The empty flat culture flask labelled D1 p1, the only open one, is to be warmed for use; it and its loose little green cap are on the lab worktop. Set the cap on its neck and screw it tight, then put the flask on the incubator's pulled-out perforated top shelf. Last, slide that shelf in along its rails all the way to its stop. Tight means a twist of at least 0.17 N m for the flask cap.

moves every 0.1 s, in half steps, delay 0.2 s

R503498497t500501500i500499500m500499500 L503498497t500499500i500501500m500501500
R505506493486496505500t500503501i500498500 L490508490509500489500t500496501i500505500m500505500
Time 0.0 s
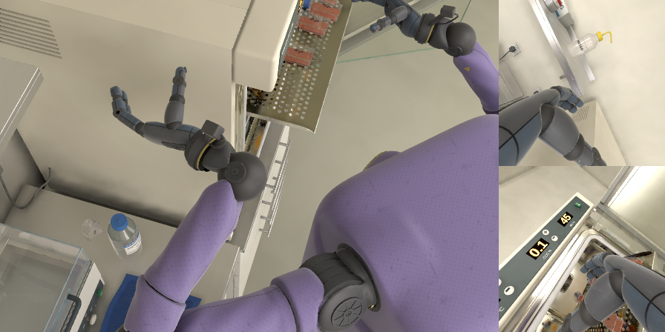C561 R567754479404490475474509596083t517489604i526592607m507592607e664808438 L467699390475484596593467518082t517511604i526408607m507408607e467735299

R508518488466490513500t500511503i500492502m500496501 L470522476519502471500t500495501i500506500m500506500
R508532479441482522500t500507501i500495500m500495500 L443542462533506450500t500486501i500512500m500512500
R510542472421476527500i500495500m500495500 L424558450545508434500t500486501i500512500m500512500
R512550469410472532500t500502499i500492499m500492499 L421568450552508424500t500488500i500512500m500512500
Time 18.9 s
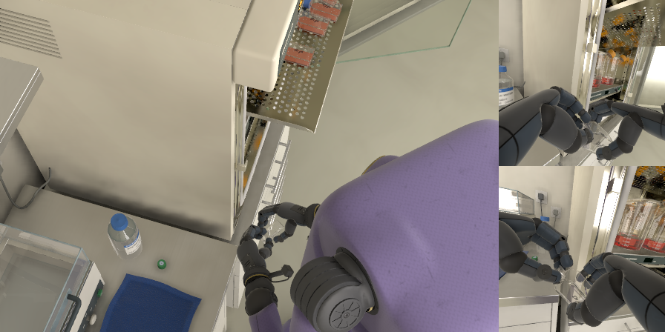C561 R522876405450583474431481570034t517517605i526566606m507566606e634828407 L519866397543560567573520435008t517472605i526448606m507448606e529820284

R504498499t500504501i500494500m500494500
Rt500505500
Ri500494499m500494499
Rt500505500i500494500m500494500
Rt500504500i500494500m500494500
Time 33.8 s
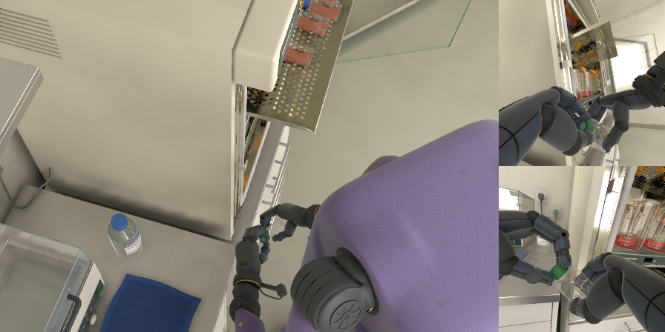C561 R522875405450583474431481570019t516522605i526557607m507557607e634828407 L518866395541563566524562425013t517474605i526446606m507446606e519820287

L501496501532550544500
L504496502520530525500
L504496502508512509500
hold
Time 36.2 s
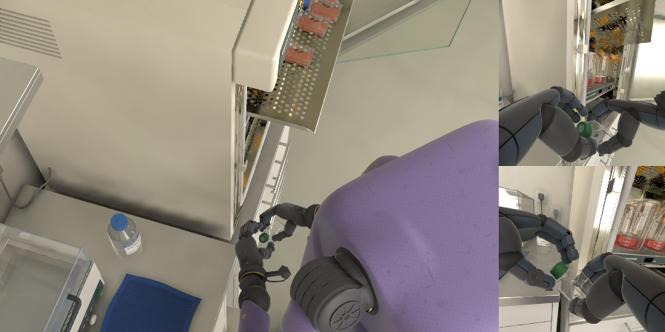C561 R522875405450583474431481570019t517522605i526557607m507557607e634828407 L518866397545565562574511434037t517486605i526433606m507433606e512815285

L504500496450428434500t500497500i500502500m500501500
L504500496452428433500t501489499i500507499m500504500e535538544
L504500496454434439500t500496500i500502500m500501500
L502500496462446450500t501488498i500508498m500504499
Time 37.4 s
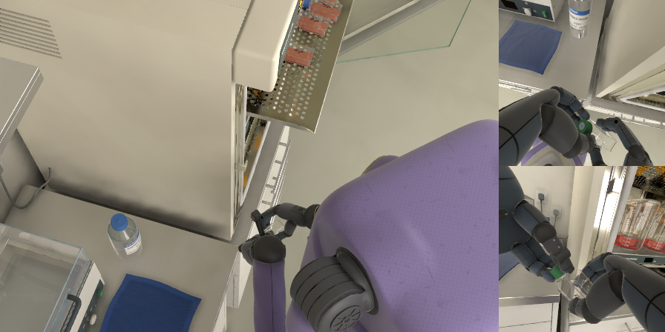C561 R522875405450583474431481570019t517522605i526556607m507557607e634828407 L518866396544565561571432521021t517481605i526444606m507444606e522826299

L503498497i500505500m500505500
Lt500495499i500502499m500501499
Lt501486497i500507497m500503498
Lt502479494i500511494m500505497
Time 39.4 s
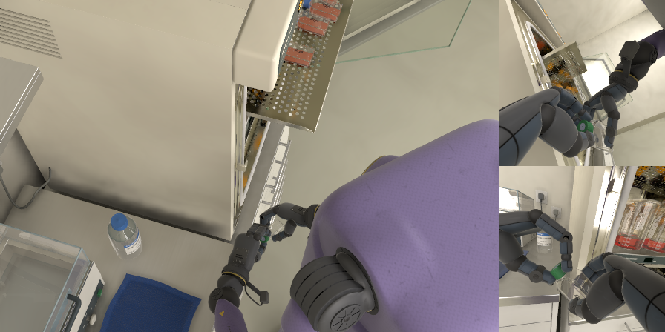C561 R522876405450583474431481570019t517522605i526556607m507556607e634828407 L518866397544566561484573433013t517477605i526448606m507448606e511821294

Lt501484496i500511495m500506498
hold
hold
hold
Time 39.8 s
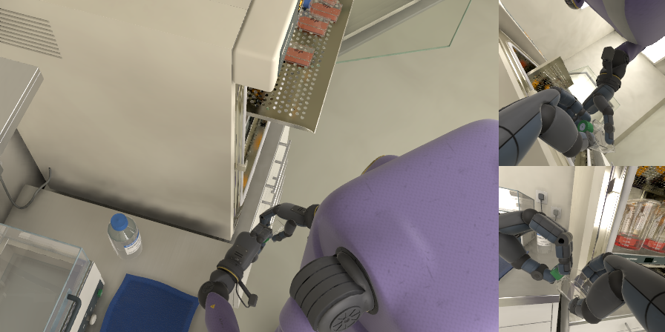C561 R522875405450583474431481570019t517522605i526556607m507556607e634828407 L519866396544566561472575440014t517478605i526448606m507448606e509821296

Lt500486496i500510496m500505498
Lt500494499i500504498m500502499
Lt500501500i500499500m500499500
Lt500503500i500497500m500497500
Lt500505500i500496500m500496500
L503498500t500506500i500491500m500491500
Lt500504500i500493500
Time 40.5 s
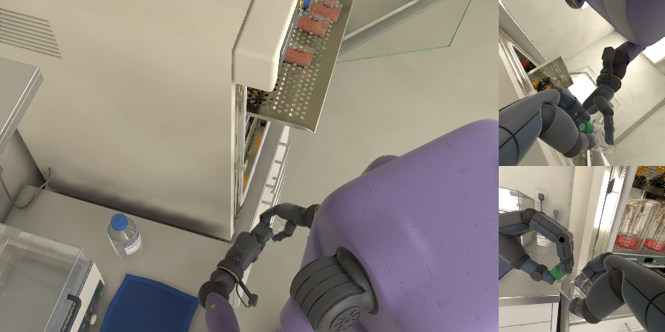C561 R522875405450583474431481570019t517522605i526556607m507556607e634828407 L519866397544565561472575440018t517480606i526446607m507446607e509821296

Lt500499500m500495500
Lt500499500i500497500m500497500
L501498499491486487500t500502500i500495500m500495500
L501498499478468471500
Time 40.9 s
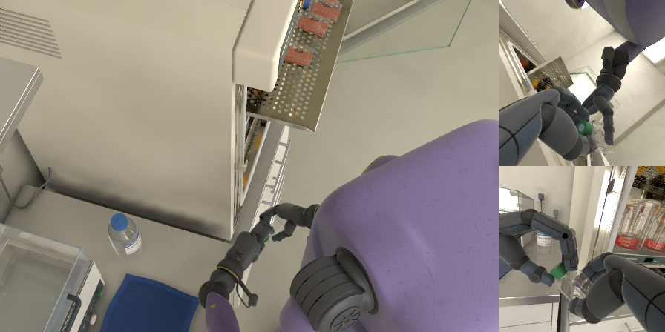C561 R522875405450583474431481570019t517522605i526556607m507556607e634828407 L519866397544565561472575440029t517483606i526438607m507438607e509821297

L503496500468452456500t500503500
L501496499460438445500
L501498499457434439500
L501498499456434437500
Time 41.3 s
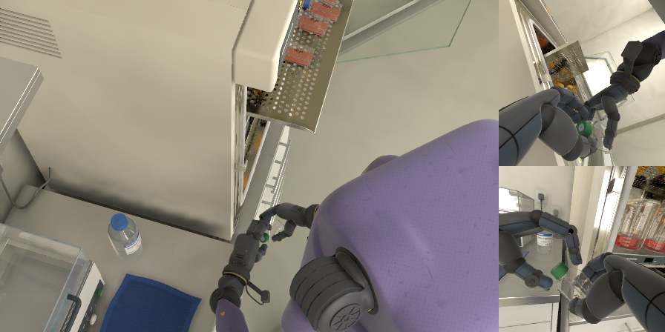C561 R522875405450583474431481570019t517522605i526556607m507556607e634828407 L519866397544566561517561422036t517486606i526433607m507433607e514819289

L500498500456432437500
L500498500456432440500t500498500i500502500m500502500
L500500500456432440500t500496500
L500500497454432439500t501488498i500508498m500504499e492510518
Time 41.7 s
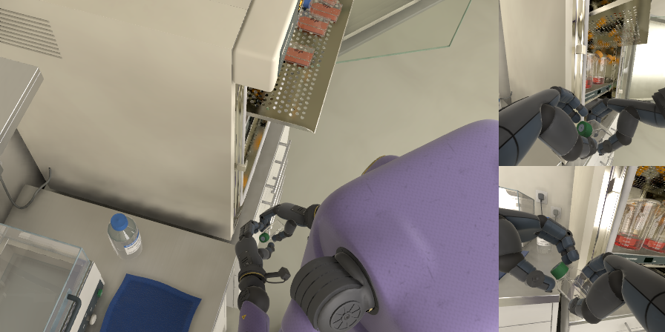C561 R522875405450583474431481570019t517522605i526556607m507556607e634828407 L518866397545565561573514433036t517486606i526434607m507434607e512815285

L503500497458438443500t500495499i500504499m500502499
L503500497465450453500t501488498i500509498m500505499
L503500497477468469500t500499501i500504501m500504501
L500498497489486488500t500504501
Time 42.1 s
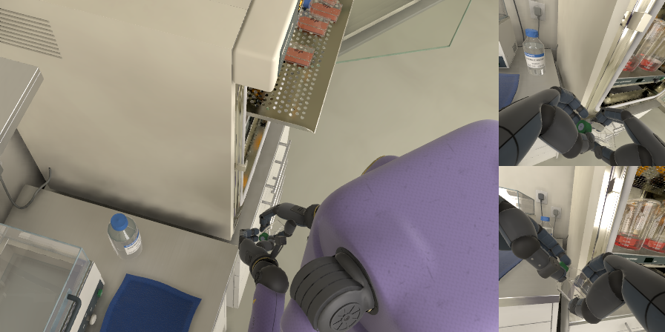C561 R522875405450583474431481570019t517522605i526556607m507556607e634828407 L519866397545565562589464474023t517477604i526439606m507439606e513819289

L500498497i500503501m500503501
L501498499i500505500m500505500
Lt500502500i500505500m500505500
Li500505500m500505500
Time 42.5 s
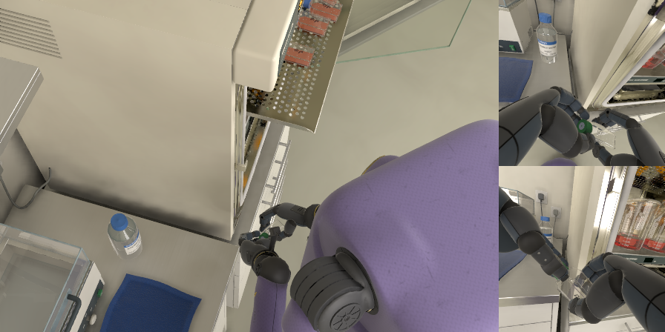C561 R522875405450583474431481570019t517522605i526556607m507557607e634828407 L519866396544566561589458481021t517481605i526444607m507444607e514820290

Lt500499500i500501500m500501500
Lt501489498i500506497m500503498
Lt501480495i500511494m500506497
Lt502476492i500516492m500508496
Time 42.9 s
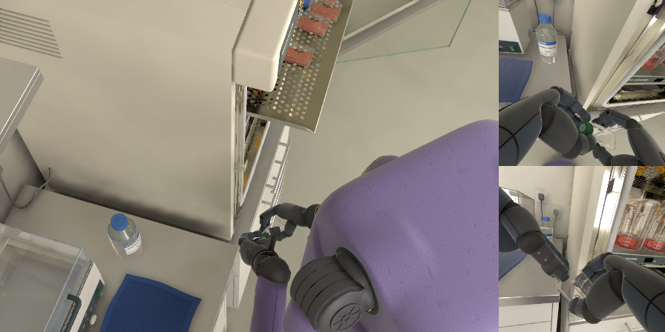C561 R522875405450583473431481570019t517522605i526556607m507556607e634828407 L518867397544566561589458481017t517480605i526446607m507446607e514820290

L501498499507510510500
L501498499517528525500t503477492i500517492m500510496
L503496500531546542500
L501496501542560557500t502479493
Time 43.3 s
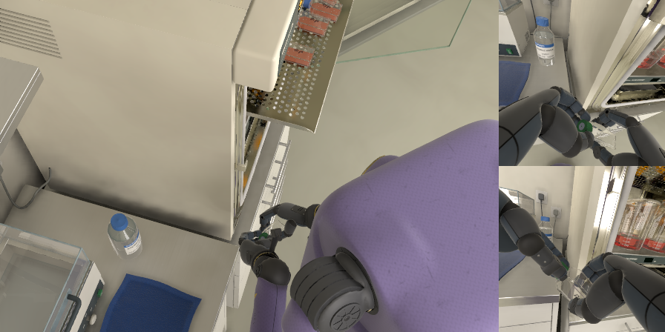C561 R522875405450583474431481570019t517522605i526556607m507556607e634828407 L518867397544566561590467471014t517476605i526447606m507447606e513819289

L503496500544566563500t501478493
L506494500544568563500
Rt501524492i500483492m500490496 L507496499544568560500
L507496499544568560500
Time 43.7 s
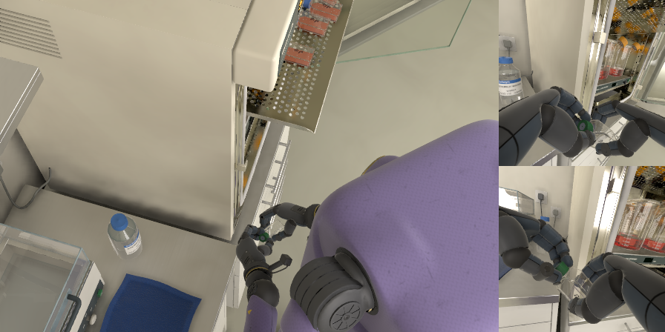C561 R522875405450583474431481570019t517522605i526556607m507556607e634828407 L518866397544566561569519430013t519477605i526448606m507448606e512816285

L507496499546568561500e522526529
L506496500547568563500
L506496500543564558500t497477492i500515493m500508497
Ri500485494m500492498 L503496500535554549500
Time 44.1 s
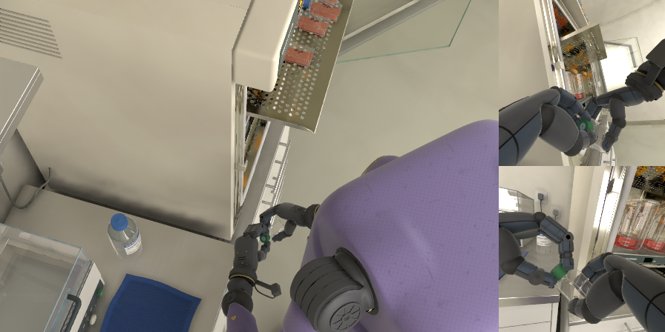C561 R522875405450583474432481570019t517520606i526555606m507555606e634829406 L519866397544566561511564424013t522477605i526448606m507448606e515820290

L503496500527540535500
L504496499513520517500t492478492
Lt491478492i500516493m500509497
hold
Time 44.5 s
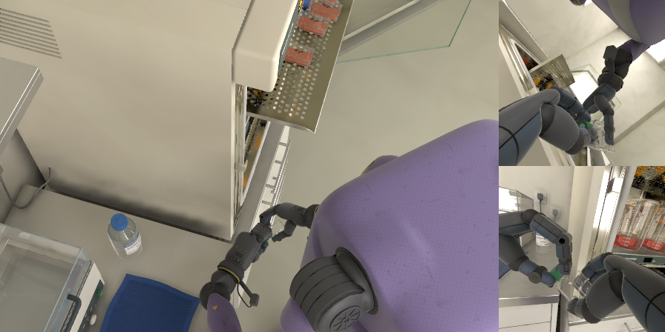C561 R522876405450583474432481571020t518520606i526555606m507555606e634829406 L519866397544566561472575440010t524475605i526449606m507449606e510821296

Lt490478491
L504498502501504501500
L504498502505508506500t488477491i500516492
Rt500526491 L503498500508512512500
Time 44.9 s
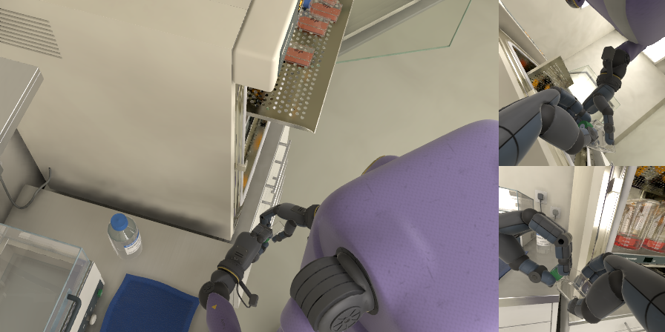C561 R522876405450583474432481571020t518520606i526555606m507555606e634829406 L519866397544566561472575440010t524475605i526449606m507449606e510821297

L503498500509514513500
L503498500507512510500
Lt486477491
hold
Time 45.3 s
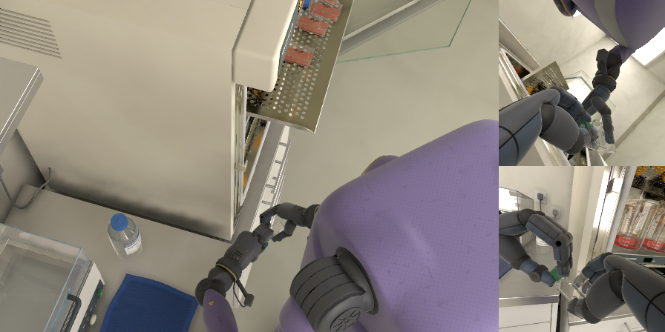C561 R522875405450583474432481571020t517520606i526555606m507555606e634829406 L519866397544565561462576446010t524475605i526449606m507449606e508821298

hold
Lt495487496i500509496m500505498
Lt499499500i500501500m500501500
Lt500502500i500498500m500498500
Lt498504500i500496500m500496500
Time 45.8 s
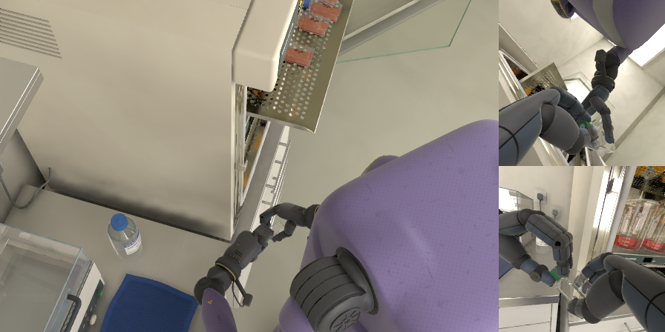C561 R522875405450583474432481571020t517520606i526555606m507555606e634829406 L519866397544566561461575447010t525475605i526449606m507449606e508821299

Lt496508500i500488500m500489500
Lt492512500i500487500m500487500
Lt491509500i500490500m500488500
Lt494502500i500496500m500495500
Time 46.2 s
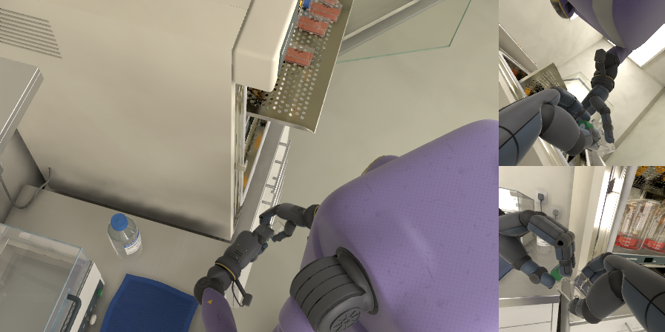C561 R522875404450583474431481570019t516521606i526556606m507556606e634828407 L519866397544566561461575447024t524481605i526442607m507442607e508821299

Lm500499500
hold
L500492494t499501500i500498500m500498500
L495482486i500498500m500498500
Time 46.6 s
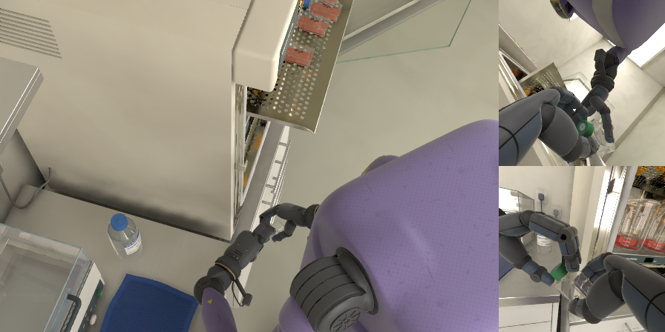C561 R522875405450583474431481570019t516521606i526556606m507556606e634828407 L519866397545566561460575448035t517486605i526435607m507435607e508821299

L484474474t500504500i500495500m500495500
L474472464498502504500t500503500
R510490502 L459484456494506508500
R524472511500498503500 L441506451487508518500i500499500m500499500e463468480
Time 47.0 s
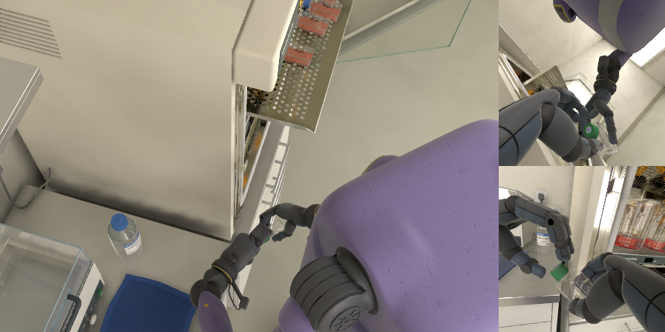C561 R522875405450583474431481570019t516521606i526556606m507556606e634828407 L515862392544567560459575447042t517488605i526431606m507431606e505818294

R542450521500496506500 L428510455486502529500e464462476
R560432532498496507500 L425484469490486539500
R568420535497496508500e577478565 L429462482497478544500t500504500i500497500m500497500
R571418535498494510500e575472567 L447456490501478537500
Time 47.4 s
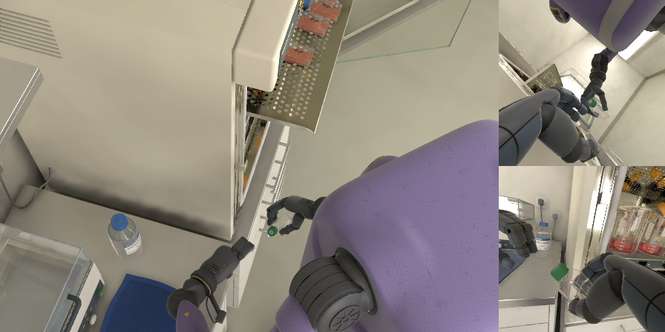C561 R530866409448581472431479569019t516521606i526556606m507556606e644828414 L500862383529579554447560441043t517489605i526430606m507430606e497809287

R569418537498494510500e574468559 L466464496502484526500t500503500
R568416538498496510500e573464552 L487480498
R561416539497500511500e569460545 L499494499
R558416542495502513500
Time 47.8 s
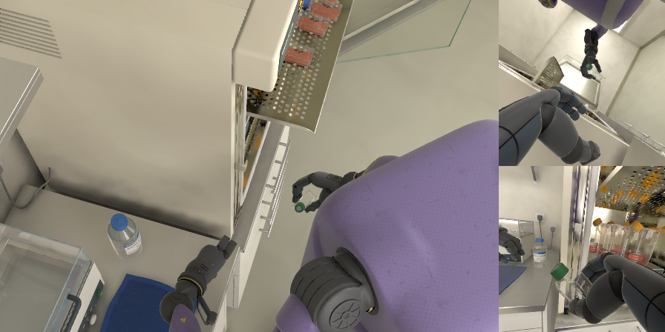C561 R544849417444577469430476567019t516521606i526556606m507556606e661821427 L491856382507582556443550434049t517492605i526427606m507427606e495802281

R552416544495504515500
R548414548497506517500
R542414551495508518500
R538414552494510520500
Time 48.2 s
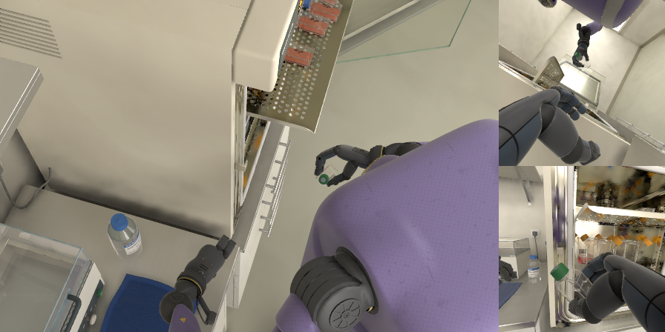C561 R555831427435570469435471570019t516521606i526556606m507556606e674812434 L491856382507582557443550435049t517492605i526427606m507427606e496802281

R532414555492512521500
R526412558491516522500
R523412560491518525500e524484502
R522412559489518526500e517488501
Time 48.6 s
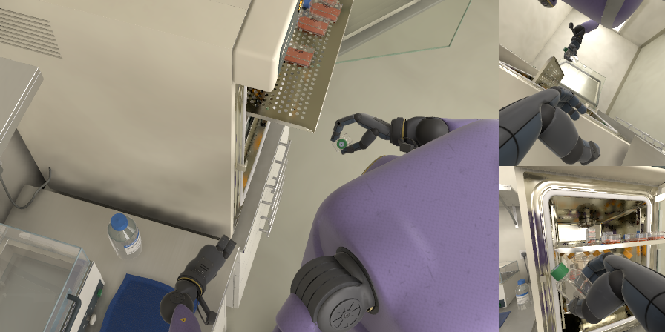C561 R562812439423557471446466577019t516521606i526556606m507556606e683806435 L491856382507582557443550435049t517492605i526427606m507427606e496802281

R519416559491520525500e509496497
R516418556489520524500
R508424550488522522500
R494436538486524521500
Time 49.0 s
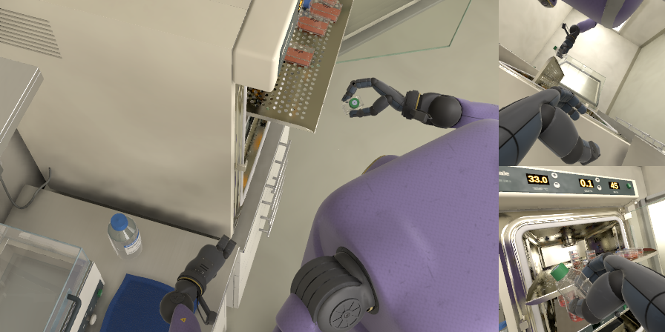C561 R565794453410540480465465587019t516521606i526556606m507556606e685805436 L491856382507582557443550435049t517492605i526427606m507427606e496802281

R481448526485528519500
R464462514484530518500
R449476501481532515500
R435490489477536513500e361566444
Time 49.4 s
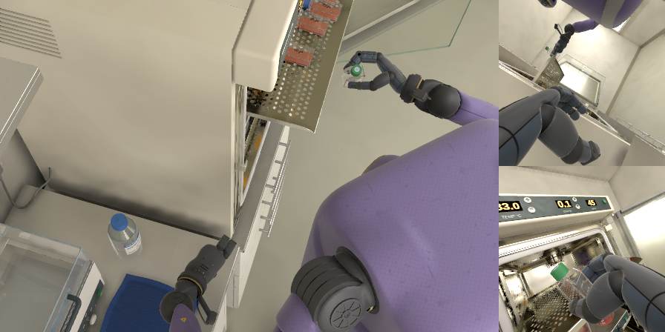C561 R562783459404526492484470594019t516521606i526556606m507556606e678811433 L491856382507582557443550435049t517492605i526427606m507427606e496802281

R423500479475538512500t503525492e355548441
R418504473474538510500e362520457
R423504473476534509500e381496477
R439502478481528506500e408486489
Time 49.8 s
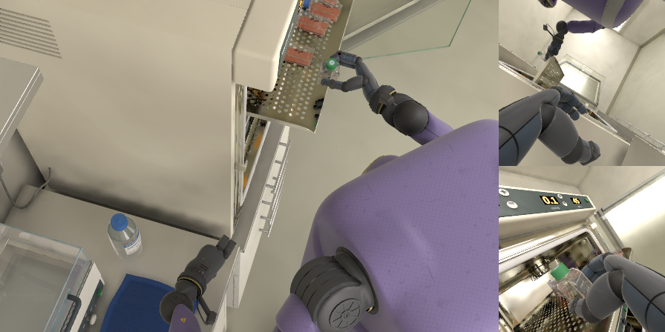C561 R544781457403517517515490598019t517521606i526556606m507556606e643824421 L491856381507582557443550435049t517492605i526427606m507427606e496802281

R461500484488520505500e439486493
R485498492e472492499
hold
hold
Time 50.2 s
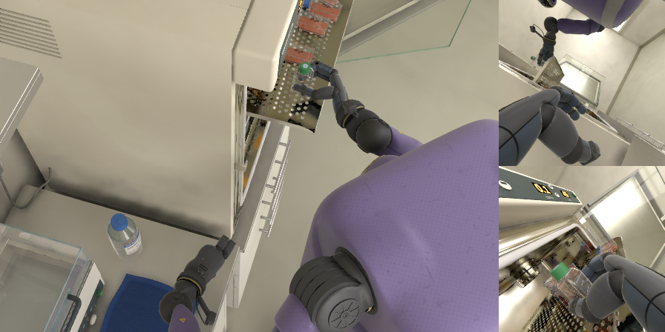C561 R534782454406516530530500595019t517521606i526556606m507556606e629822419 L490856381507582557443550435049t517492605i526427606m507427606e496802281

hold
hold
R504508499
R504518499
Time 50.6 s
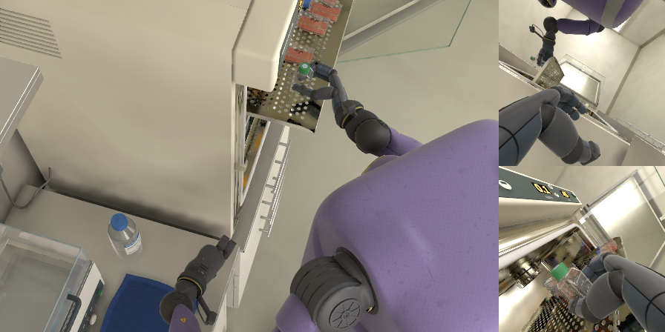C561 R535782454406516529530500595019t517521606i526556606m507556606e629822419 L491856381507582557443550435049t517492605i526427606m507427606e496802281

R504526499499500501500
R504528499
R504524499
R503516497
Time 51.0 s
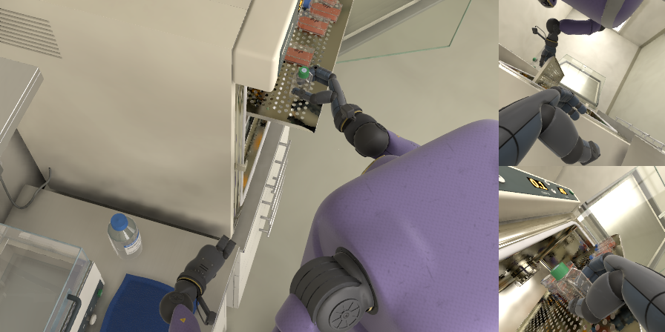C561 R535787454406516529530500595019t517521606i526556606m507556606e632824417 L491856381507582557443550435049t517492605i526427606m507427606e496802281

R504510499
R504508499
R504508499
hold
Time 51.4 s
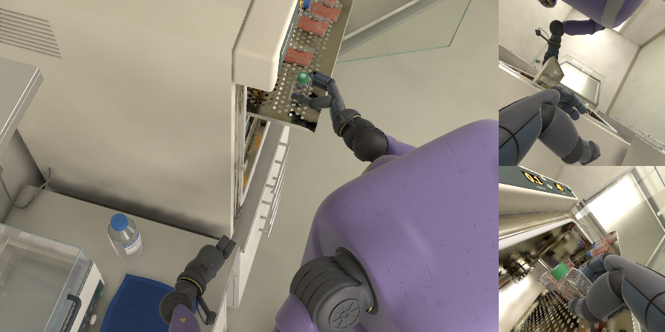C561 R535790454406516529530500595019t517521606i526556606m507556606e633825416 L491856381507582557443550435049t517492605i526427606m507427606e496802281

R503502500
R503500500
Re504498507
hold
hold
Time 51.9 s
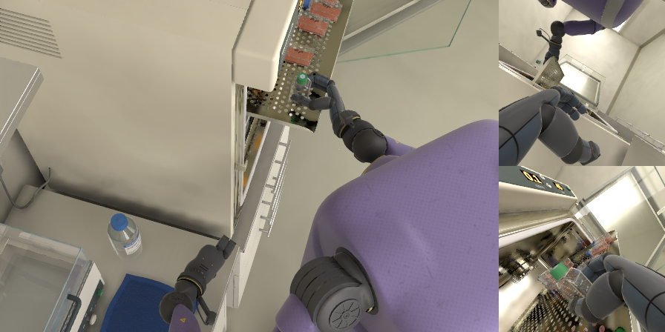C561 R535791454406515529530500595019t517521606i526556607m507556607e633825416 L491856381507582557443550435049t517492605i526427606m507427606e496802281

Rt501519494i500488495m500494497
Rt500507499i500496499m500498500
Rt500499500i500501500m500501500
Rt500497500i500503500m500503500
Rt500495500i500505500m500505500
Rt499490499i500512499m500512499
R504496499501500501500t499493500i500509500m500509500
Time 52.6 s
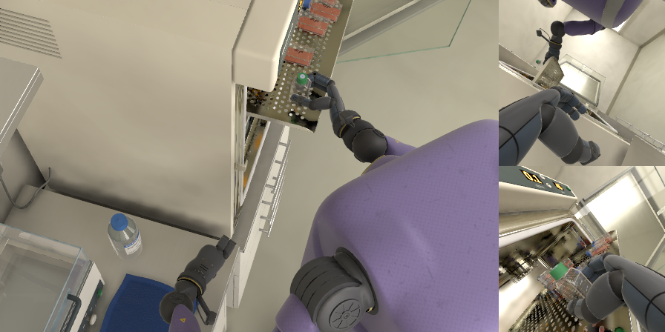C561 R535792454406516529530500595025t518518606i526559607m507559607e634825417 L491856381507582557443550435049t517492605i526427606m507427606e496802281

Rt500496500
Ri500501500m500501500
Rt500501500
R504498499t500499500i500502500m500502500
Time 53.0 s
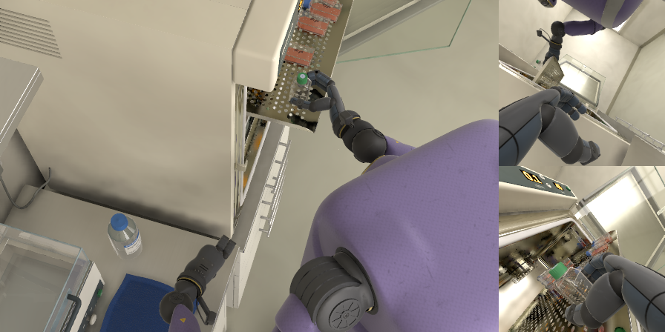C561 R535791454406515529530500595041t517511606i526568607m507568607e634825416 L491856381507582557443550435049t517492605i526427606m507427606e496802281

R514496495t500499500
R527494491t500496500i500504500m500504500
R540492490500498500500
R553490495500496497500i500503500m500503500
R563492507499492493500e559498522
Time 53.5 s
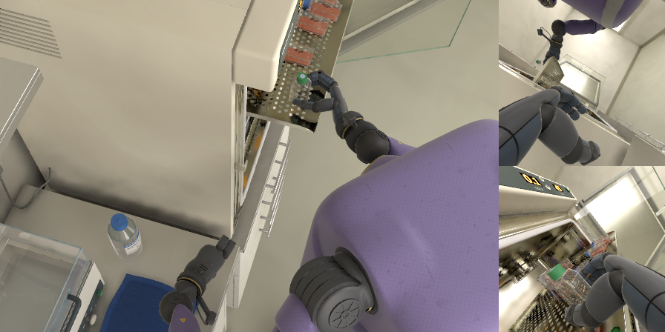C561 R538791453406515529530500596046t517510606i526571606m507571606e638826416 L491856381507582557443550435049t517492605i526427606m507427606e496802281

R571496518498488489500e574490538
R566504521498486489500e578484537
R556516519498486489500e577482530
R543528517496488490500e570482520
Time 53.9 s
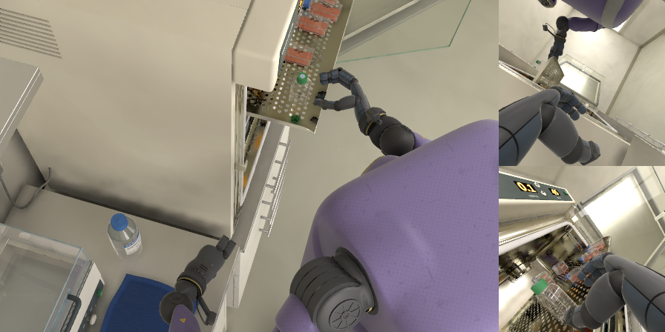C561 R551791455405521523523500597049t517508606i526573606m507573606e652824422 L491856381507582557443550435049t517492605i526427606m507427606e496802281

R533534515497488491500e562484514
R526532511499490493500e549486509
R519526509499494493500
R511512503
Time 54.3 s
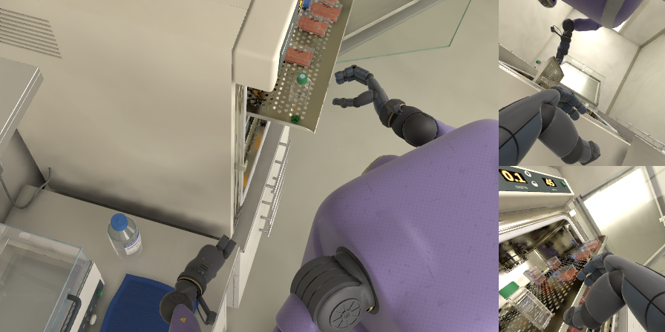C561 R560798458405529513514500599049t517508606i526573606m507573606e666821425 L491856381507582557443550435049t517492605i526427606m507427606e496802281

R506502500
hold
hold
R493496501
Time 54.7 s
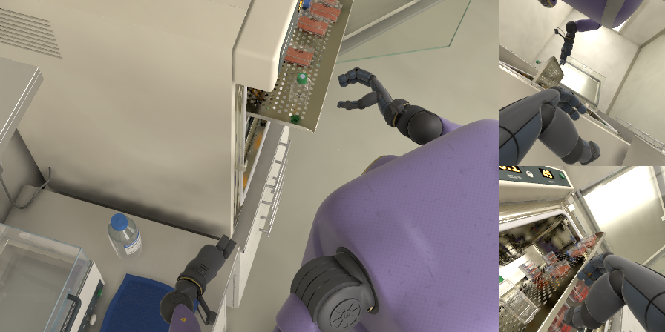C561 R561800459406531512512500599049t517508606i526573606m507573606e668820426 L491856382507582557443550435049t517492605i526427606m507427606e496802281

R484498504
R476498506
R468498510
R456498514
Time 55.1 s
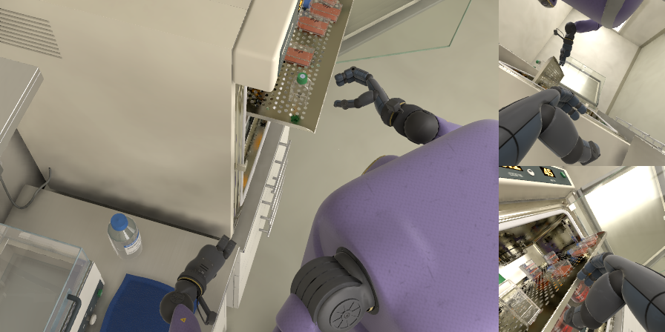C561 R558800460406531512512500599049t517508606i526573606m507573606e664821426 L491856382507582557443550435049t517492605i526427606m507427606e496802281

R443498518
R433500519e437494517 L500498500
R428500520
R427500521i500502500
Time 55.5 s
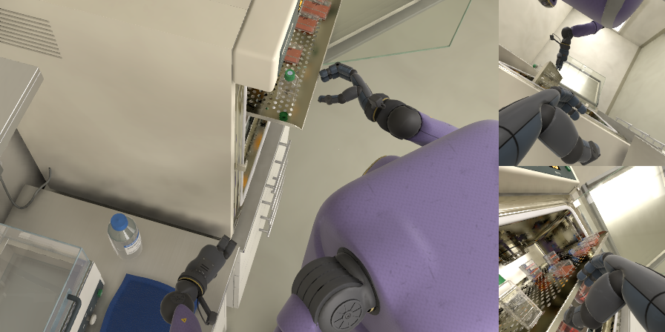C561 R547800464406531512513500599049t517508606i526572606m507572606e653821428 L491856381507582557443550435049t517492605i526427606m507427606e495802281

R427500521
R430500521
R430500521i500502501e436480510
R431500520e439476510
